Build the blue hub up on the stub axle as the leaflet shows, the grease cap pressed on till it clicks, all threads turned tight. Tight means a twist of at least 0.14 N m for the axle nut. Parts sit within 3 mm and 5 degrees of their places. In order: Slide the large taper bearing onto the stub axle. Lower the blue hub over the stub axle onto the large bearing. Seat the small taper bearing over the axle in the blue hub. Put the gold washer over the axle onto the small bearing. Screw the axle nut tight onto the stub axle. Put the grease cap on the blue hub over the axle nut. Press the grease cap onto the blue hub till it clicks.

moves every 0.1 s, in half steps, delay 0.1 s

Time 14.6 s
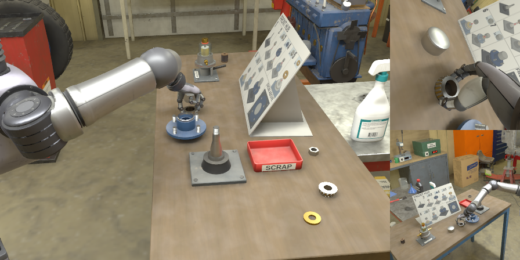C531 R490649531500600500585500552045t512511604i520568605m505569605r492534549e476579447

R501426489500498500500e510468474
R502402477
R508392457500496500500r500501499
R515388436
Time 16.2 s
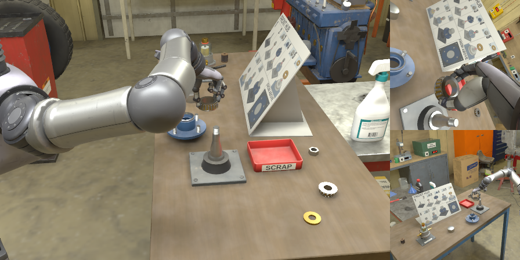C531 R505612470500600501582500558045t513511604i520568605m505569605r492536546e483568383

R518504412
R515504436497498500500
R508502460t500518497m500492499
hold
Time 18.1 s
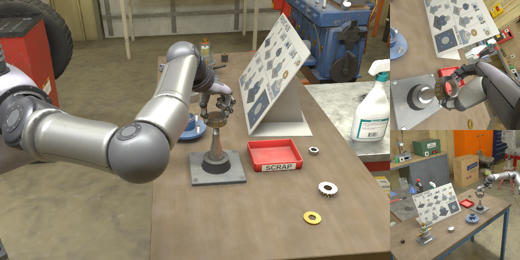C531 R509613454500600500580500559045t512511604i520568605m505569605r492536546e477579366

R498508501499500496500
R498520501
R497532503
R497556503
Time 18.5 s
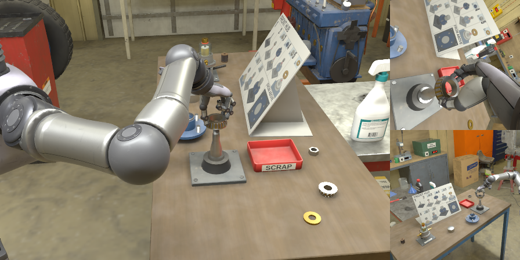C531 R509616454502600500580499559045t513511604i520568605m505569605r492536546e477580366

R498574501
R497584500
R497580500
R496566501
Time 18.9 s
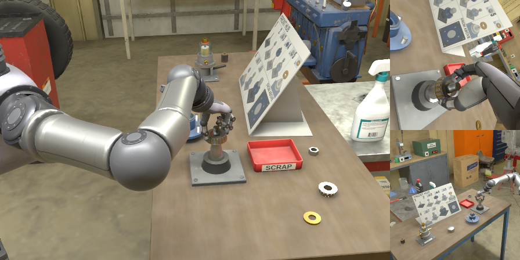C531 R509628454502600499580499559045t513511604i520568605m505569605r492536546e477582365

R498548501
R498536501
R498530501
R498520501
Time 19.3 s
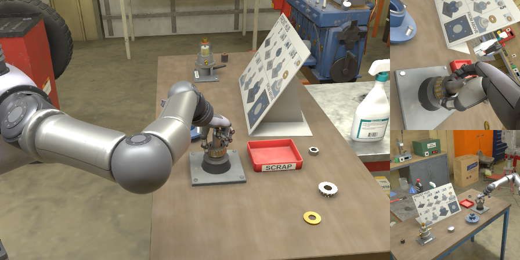C531 R509636454502600500580499559045t513511604i520568605m505569605r492536546e478584366

hold
hold
Rt501514498i499493499m500494499
R497502500t500505500i500498500m500498500
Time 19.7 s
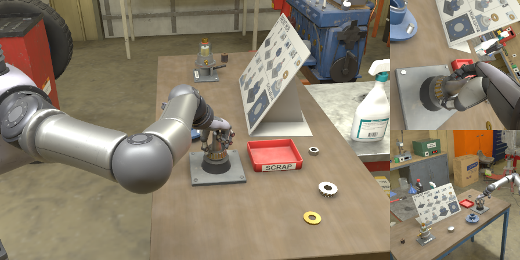C531 R509638454502600500580499559045t513511604i520568605m505569605r492536546e478584366

R497498500t500499500i500501500m500501500
R497492500t500498500i500502500m500502500
R497480500t500497500i500503500m500503500
R497462500t500496500i500504500m500504500
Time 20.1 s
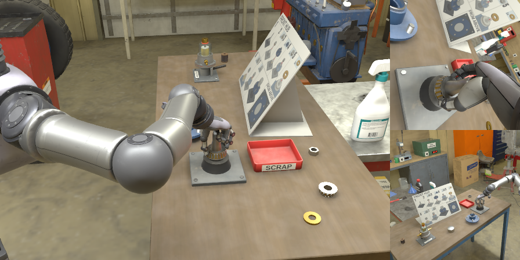C531 R509637454501600499580499559049t513508604i520570605m505571605r492536546e478584366

R498436501t500490500i500509500m500509500r500499504
R497414503t500492500r500498506
R497392505500502500500r500498507
R492384512500506500500
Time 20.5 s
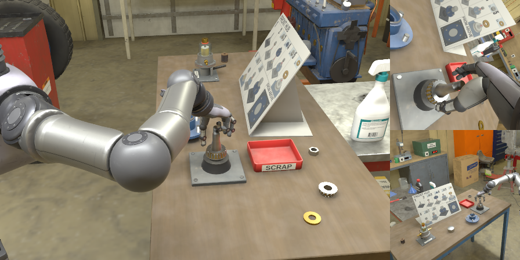C531 R509624454502600500581499559067t513500604i520579605m505579605r492534552e477582365

R478398542500512500500r500500503e517446546
R463428575500518500500
R450468603498522501500
R446498617501524502500r500500501
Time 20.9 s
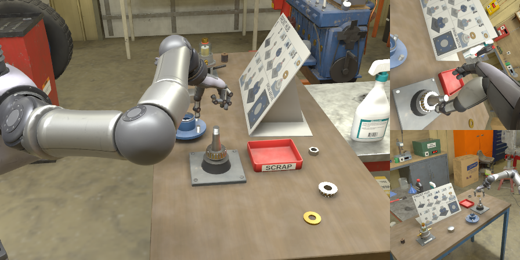C531 R505611461502600500585499553068t512499604i520579605m505580605r492534555e479575371

R443518620501524502500
R443532617503522500500
R444544614501522502500
R447550609503522500500
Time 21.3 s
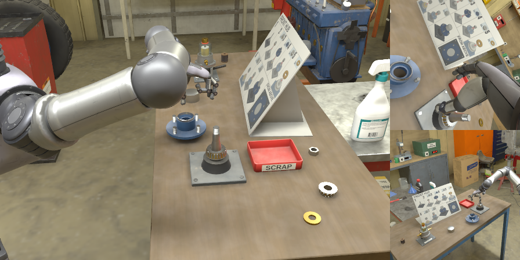C531 R496614481501600500591500541068t512499604i520579605m505580605r492534555e483562393

R454554595501520502500e498500626
R460550577502518499500e496510605
R472544551502514499500
R481536531502510499500
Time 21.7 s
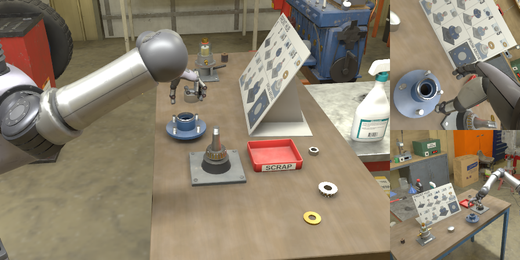C531 R489623496500600500595500530068t513499604i520579605m505580605r492534555e483561415

R491522515
R495512507
R498502501
hold
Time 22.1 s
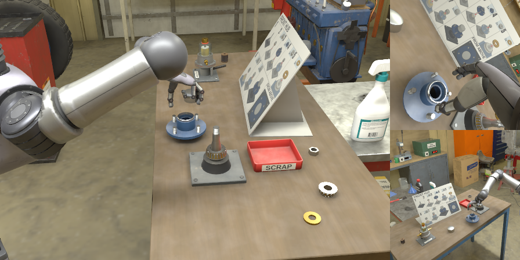C531 R487627499500600500596499527068t513499604i520579605m505580605r492534555e483562421

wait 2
R498522501500502500500m500499500
R500546500498504501500
R500566500
R498568501
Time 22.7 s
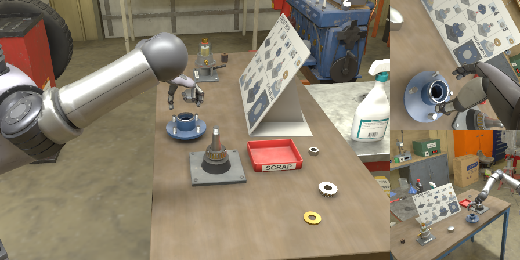C531 R488630499500600500597500526068t513499604i520579605m505579605r492534555e483564422

R498558501
R497546500
R497530500
R497520500
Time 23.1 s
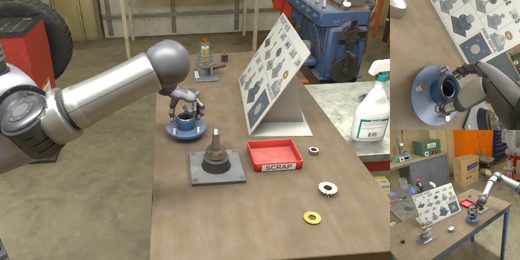C531 R488640499500600500597500525068t513499604i520579605m505579605r492534555e484568425

hold
hold
hold
hold
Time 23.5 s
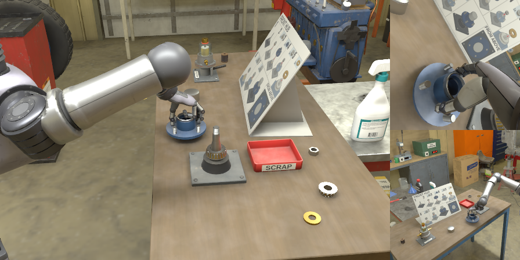C531 R488643499500600500597500525068t513499604i520579605m505579605r492534555e484569426

Rt500506500i500494500m500495500
hold
Rt500506500i500494500m500495500
Rt500505500i500494500m500495500
Rt500505500i500494500m500495500
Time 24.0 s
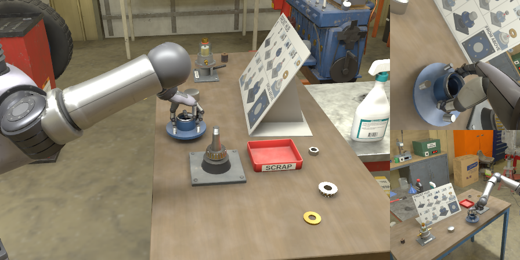C531 R488643499500600500597500525055t513505604i520573605m505573605r492534555e484569426

Rt500501500i500499500m500495500
Rt500509500i499496500
Rt501526497i499488499m500489498r500500498
Rt503541489i498480497m500482495
Rt503543487i498478496m500480494r500500497
Rt503543486i498476496m500478494
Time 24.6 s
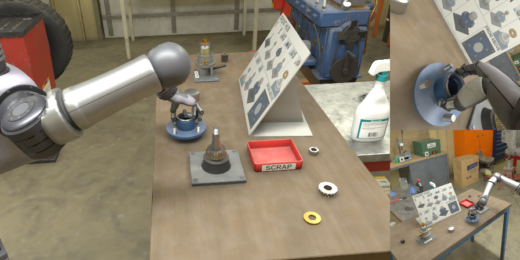C531 R488643499500600500597500525050t513508605i520571605m505571605r492534553e484569426

Rr500500498
Rr500500498
Rr500500498
hold
Rr500500498
hold
R498494501
R498486501r500501498
R500472500
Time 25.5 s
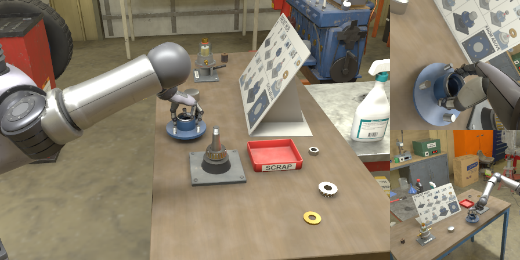C531 R488643499500600500597500525050t513509605i521571605m505571605r492534549e484569426

R500454500
R499428498
R498408494r500501499
R501380486e492460462
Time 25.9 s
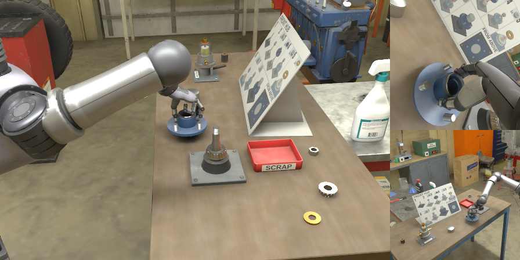C531 R488639499499600500597501525050t512509605i521571605m505571605r492535547e484567425

R506368476e492458450
R515364462e492460437
R521372447e491464427
R529388429e494476411
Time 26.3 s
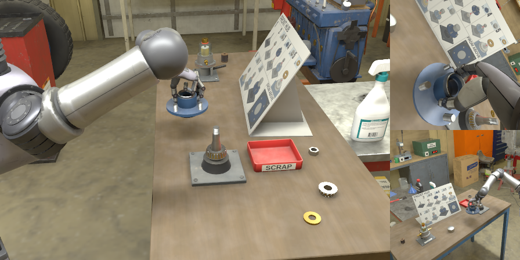C531 R490620496500600500597500525050t512509605i521570605m505571605r492536547e482560417

R535404414e495488400
R544430399e498506390
R547450391e497520383
R549474384e496536382
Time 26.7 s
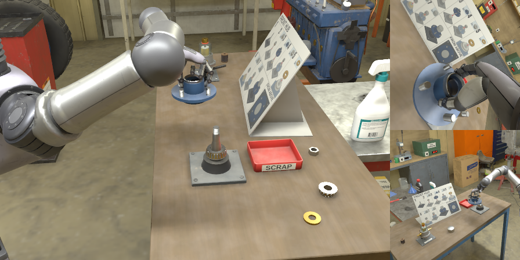C531 R496604483500600500597500526050t512509605i521570605m505571605r492536547e482557401

R549488384e491548385
R544502396e488554398
R537506413e486552418
R525508436e489542439
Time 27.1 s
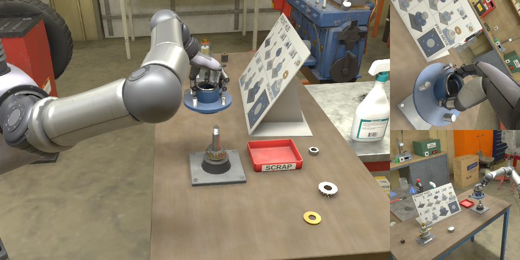C531 R505602463500600500597500525050t512509605i521570605m505571605r492536547e481565381

R516504456e491532458
R506500476e495520475
Rt505542485r499501500e495508488
R497490497
